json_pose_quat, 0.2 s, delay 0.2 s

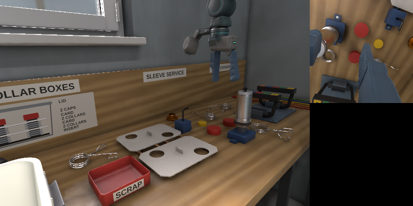R 552 -146 1006, 2 1 -100, 95 -32 1, 63. Camera 360 553 1099, 55 -80 -25, -83 -56 -4
{"arm": {"position": [0.552, -0.146, 1.006], "rotation": [0.000, -0.813, -0.582, -0.010], "gripper": 0.063}}

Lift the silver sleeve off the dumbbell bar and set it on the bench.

{"arm": {"position": [0.482, -0.160, 0.994], "rotation": [0.004, -0.815, -0.579, -0.001]}}
